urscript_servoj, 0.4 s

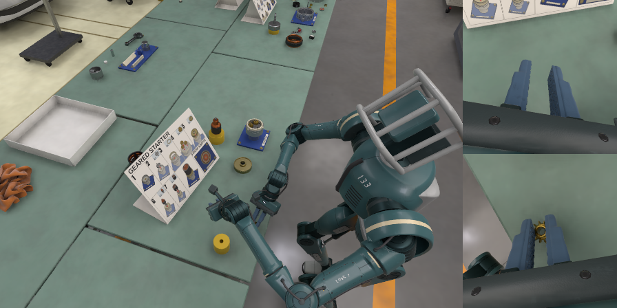R joints 49 28 -73 111 -138 64 22, 431 28 43, 34 49 -80, 82 -57 0, 14. L joints 68 31 -63 91 -109 60 1, 590 40 183, 43 -55 -71, -78 -62 1, 21. Torso joints 386. Base. Camera 474 646 1171, 6 -65 -75, -100 -9 0
servoj([0.8511, 0.4901, -1.2704, 1.9360, -2.4032, 1.1112, 0.3782]) # right
rq_move(223) # right
servoj([1.1802, 0.5471, -1.1046, 1.5804, -1.9109, 1.0394, 0.0201]) # left
rq_move(205) # left
set_torso([0.386])
set_base([0.000, 0.000, 0.0000])

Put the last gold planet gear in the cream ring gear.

servoj([0.9389, 0.5470, -1.1686, 2.1581, -2.3204, 1.3253, 0.5224]) # right
rq_move(255) # right
